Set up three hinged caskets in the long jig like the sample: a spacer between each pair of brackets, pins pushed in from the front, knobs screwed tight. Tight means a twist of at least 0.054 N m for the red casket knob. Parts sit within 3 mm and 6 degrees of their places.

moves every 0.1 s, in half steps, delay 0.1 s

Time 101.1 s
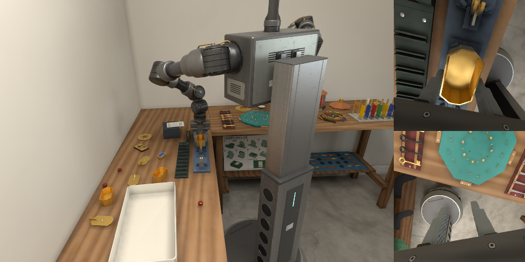C525 R604623650500600500588500547040e659529648 L499677579500600500600500499051e452570563

L500504500
hold
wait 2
L501500498
L501504496
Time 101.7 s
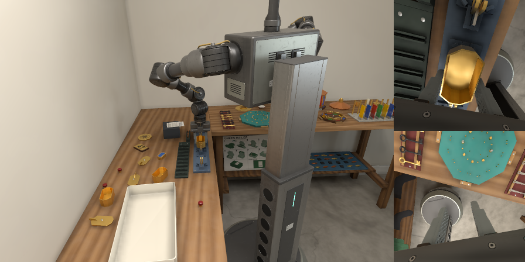C525 R604623650500600500588500547040e659529648 L499678579500600500600500500051e453571563

L501508496498502499500
L501510498
L500510500
L500510500
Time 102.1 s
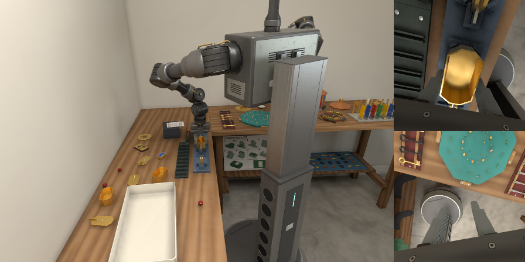C525 R604623650500600500588500547040e659529648 L499680579500600499600500499051e453572563

L500510500
L501510498
L501506498
hold
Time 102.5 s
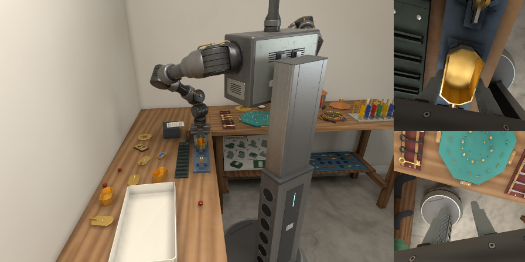C525 R604623650500600500588500547040e659529648 L499682579500600499600500499051e453574563

hold
L500500500500500500512
hold
hold
hold
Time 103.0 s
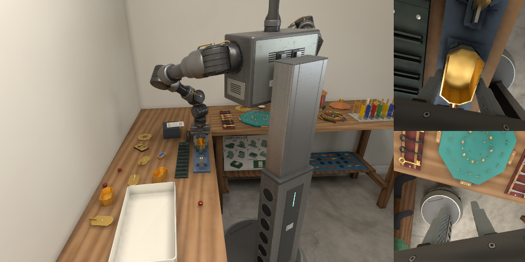C525 R604623650500600500588500547040e659529648 L499682579500600499600500499062e453574562

L500498500
L500490500
L500476500
L501452498500498500500
L497438495500496500500e484450504
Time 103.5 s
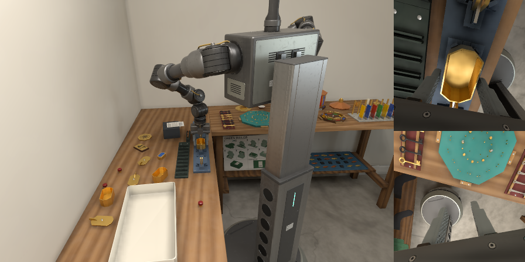C525 R604623650500600500588500547040e659529648 L499681579500600499600500499063e453573563

L482444483500484500500
L463466468500470500507
L438486443500448500500
L418496425500430500500
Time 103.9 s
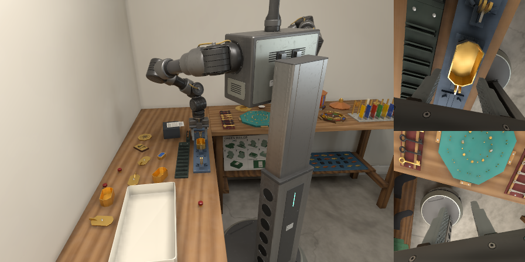C525 R604624650500600500588500547040e659529648 L497671577500600500600500505063e448566561

L404500409500418500500
L398502405500414500500e420490370
L399500404500412500500e428496349
L398500405500410500500e439498337
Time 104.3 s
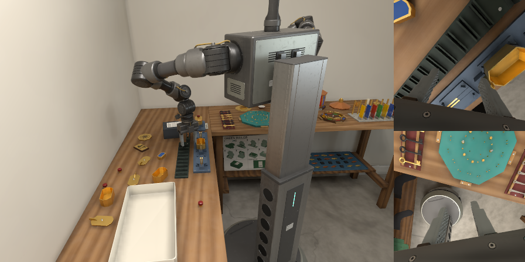C525 R604623650500600500588500547040e659529648 L479670561500600500584500555070e433565540

L398500405500410500500
L397500403499410502500
L397500403500412500500
L398500405500412500500
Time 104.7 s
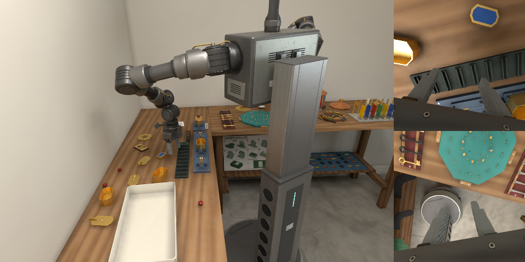C525 R604623650500600500588500547040e659529648 L460670543500600500539500592070e423563509

L398500407500412500500
L397500403498410499500
L397498405500412500500
L397500405499412502500
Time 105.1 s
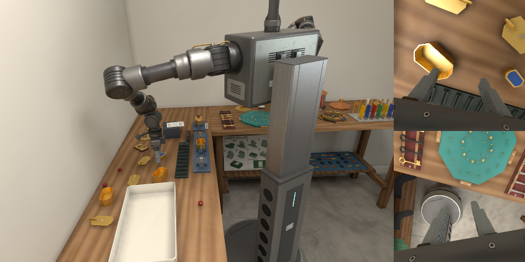C525 R604623650500600500588500547040e659529648 L441670525501600500482500598070e423559483

L397500403499412502500
L397500405499410502500
L398498405500410500500
L398500405500410500500
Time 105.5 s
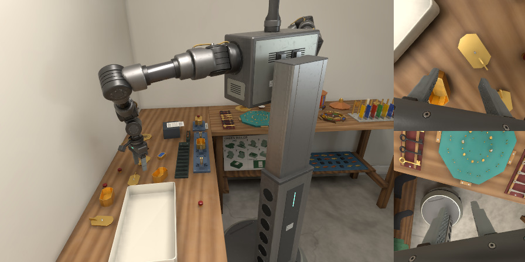C525 R604623650500600500588500547040e659529648 L422670507500600500431500572070e427554466

L398500405500412500500
L400500408500414500500
L409500414499420502500
L420504426499430502500
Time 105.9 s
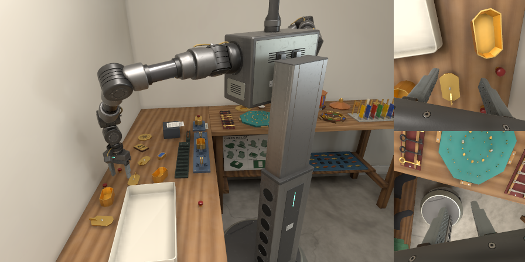C525 R604623650500600500588500547040e659529648 L405670491501600500404500529070e429552460

L444520446499452502500
L466534471500472500500e489518534
L487536488500488500500e490520532
L494526498e492518523
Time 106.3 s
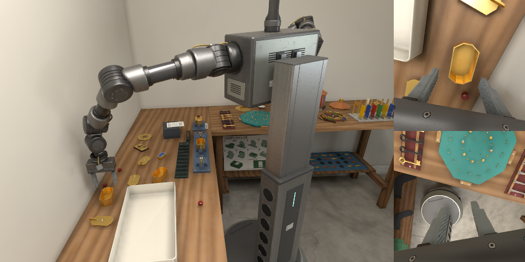C525 R604623650500600501588500547040e659529648 L391674478500600500401500487070e428555463

L501516498
hold
hold
hold
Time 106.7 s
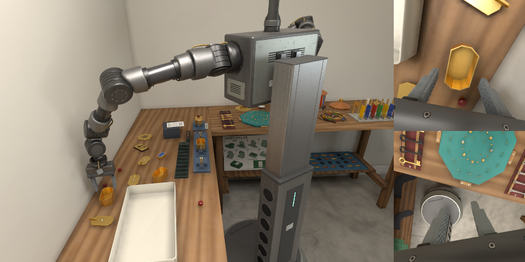C525 R604623650500600500588500547040e659529648 L390677477500600500401500485070e427557466

hold
hold
L499502502
L499512502
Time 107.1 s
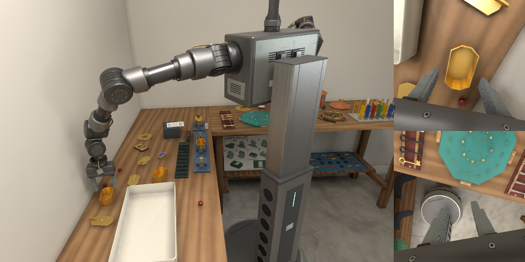C525 R604623650500600500588500547040e659529648 L390677478500600500401500485070e427557466

L498526501
L498540499498500499500
L500548500
L500540500
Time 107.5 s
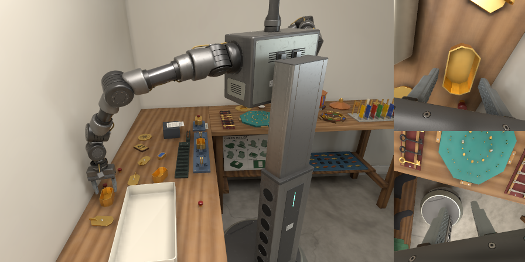C525 R604623650500600500588500547040e659529648 L390683478500600500401500485070e427560469

L500526500500500500460
L500510500500500500460
L502504499499500502460
L500500500499500502460
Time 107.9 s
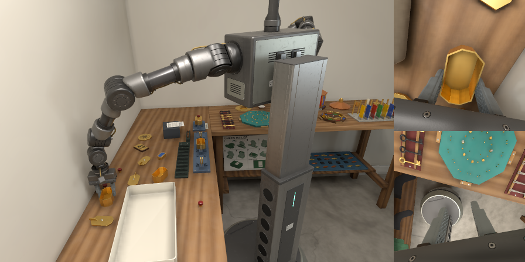C525 R604623650500600500588500547040e659529648 L390687478501600499401501485051e426565473

L500498500500500500490
L500492500500500500490
L500478500500500500490
L503448503
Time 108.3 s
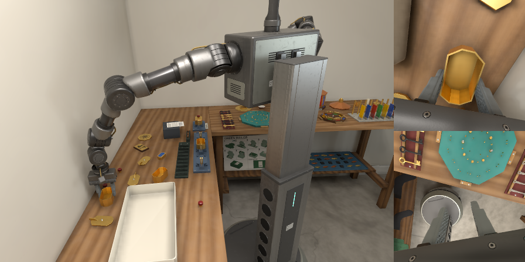C525 R603623650500600500588500547040e659529648 L390687478500600499401500485051e427565472

L513418507
L536404522502502501500
L563410537
L593438557501504498500
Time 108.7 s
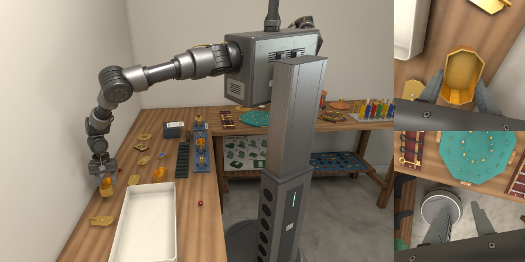C525 R604623650500600500588500547040e659529648 L394673480500600500401499485051e428555463

L612464570501506498500
L624488580
L626496580500506500500
L630500581
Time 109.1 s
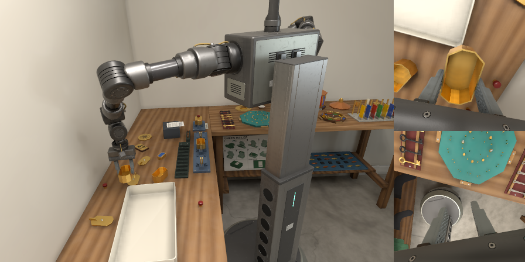C525 R604623650500600500588500547040e659529648 L414666493500600500401500488051e431550456

L630500579501506498500
L630500581501506498500e475524564
L628500579
L625498582500504500500
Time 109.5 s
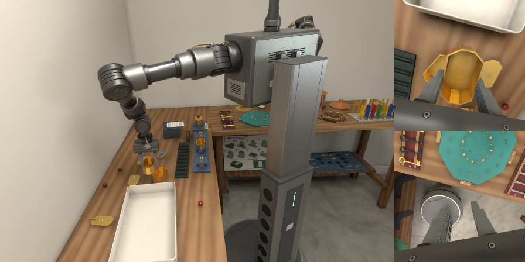C525 R604623650500600501588500547040e659529648 L438666508500600500400500492051e428553463

L626500578499506498500
L628500579501506498500e485552645
L628500579501506498500
L628498581500504500500
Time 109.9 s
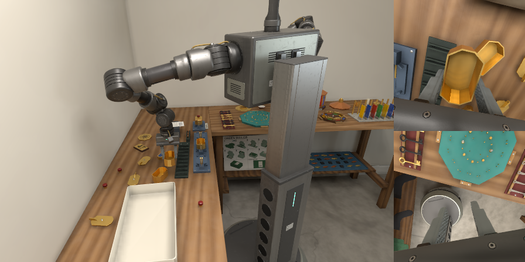C525 R604623650500600501588500547040e659529648 L462667523500600500400500495051e423561484

L626498580500504500500
L626498578500504500500e555550711
L619502574500504500500
L600512561498504499500
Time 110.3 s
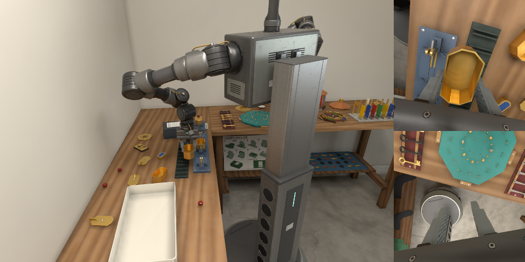C525 R604623650500600501588500547040e659529648 L483667536500600500400500498051e428572521

L575528544
L543546524500502500500
L520554509
L504546501
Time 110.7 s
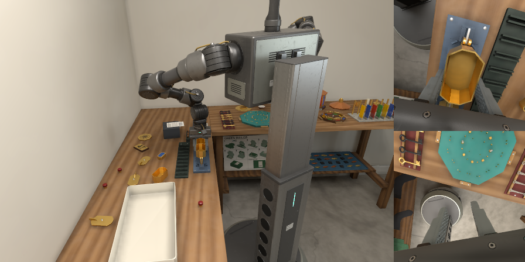C525 R604624650500600500588500547040e659529648 L498671545500600499400500500051e441580543

L500528500
L500512500
hold
hold
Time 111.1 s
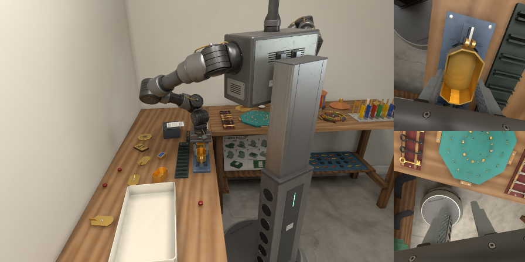C525 R604623650500600500588500547040e659529648 L499678546500600500400500500051e442585541

hold
hold
hold
hold
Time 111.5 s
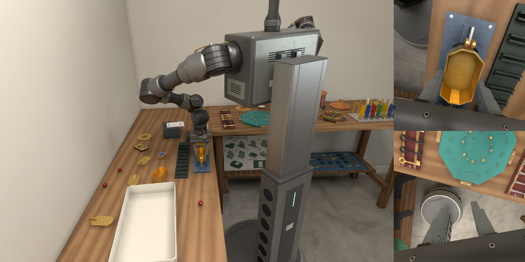C525 R604623650500600500588500547040e659529648 L499678546500600500400500500051e442585541

hold
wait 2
L500500500
L501504498498500499500
L501506498
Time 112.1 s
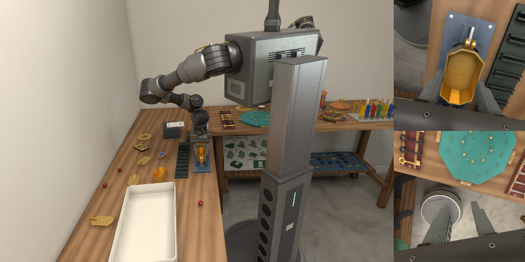C525 R604623650500600500588500547040e659529648 L499678546500600500400500500051e442585541

L501510498
L501510498
L499512498
L499510498
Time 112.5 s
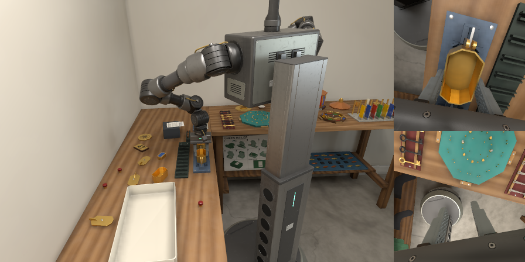C525 R604623650500600500588500547040e659529648 L499680545500600499400500500051e442586540

L500510500
L500508500
hold
hold
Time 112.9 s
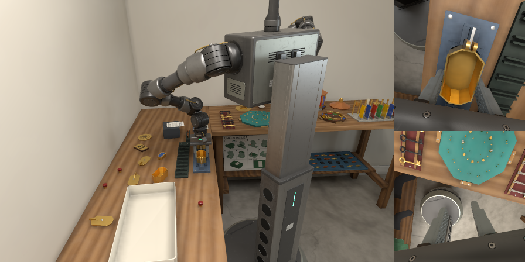C525 R604623650500600500588500547040e659529648 L499682545500600499400500500051e442588539

L500502500500500500512
hold
hold
hold
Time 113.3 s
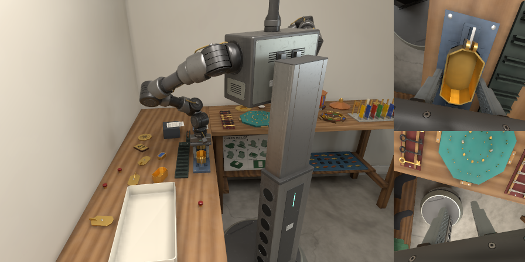C525 R604623650500600500588500547040e659529648 L499682545500600499400500500063e442588538

L501498498
L501490498
L500478500
L498460499e495472519
L496450499e492462523
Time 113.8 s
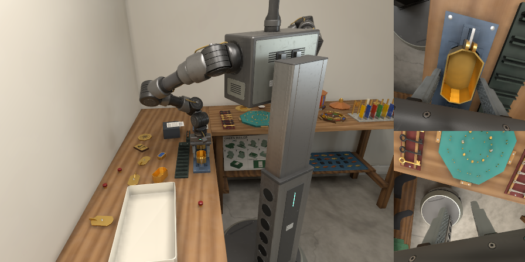C525 R604623650500600500588500547040e659529648 L499681545500600499400500500063e442587539

L482460489500504500500
L462478478500510500500
L427494456500518500500
L400498441500524500507
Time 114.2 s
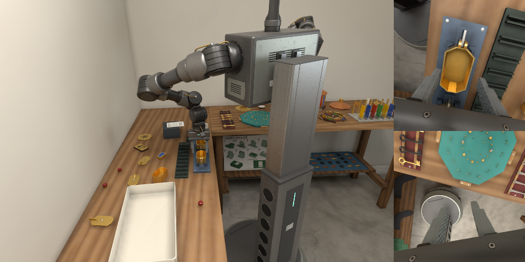C525 R604624650500600500588500547040e659529648 L497674544500600499400500502063e438581538

L378500427500526500500
L371500425501530498500
L369500423502530499500e464434319
L371500425502532501500
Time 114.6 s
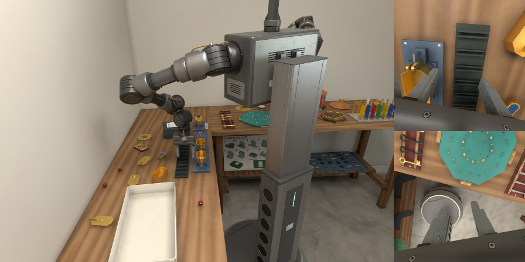C525 R603623650500600500588500547040e659529648 L475674532500600499402501519070e426573509

L380500430502530501500
L396500440502526501500
L427506456500518500500
L455514474499512502500
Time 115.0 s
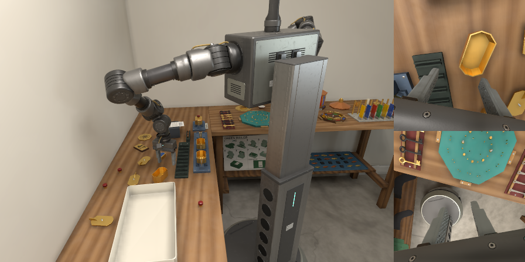C525 R604623650500600500588500547040e659529648 L455674520501600500406501535070e424562481

L480520491
L492520498
L500514500500500500500
hold
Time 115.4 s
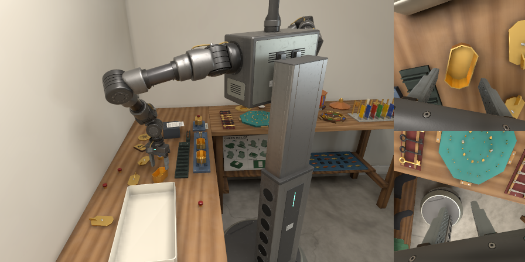C525 R604623650500600500588500547040e659529648 L446677515500600500409500542070e424561478

hold
hold
hold
hold
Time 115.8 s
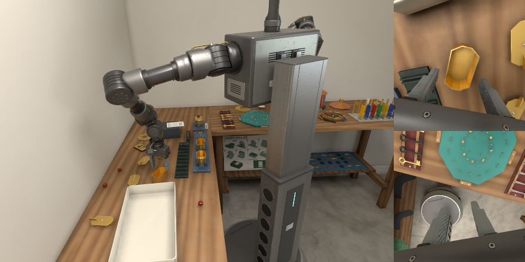C525 R604623650500600501588500547040e659529648 L446678515500600500409500542070e424562478

L499502502500502500500
L499512502
L498526499
L500540500
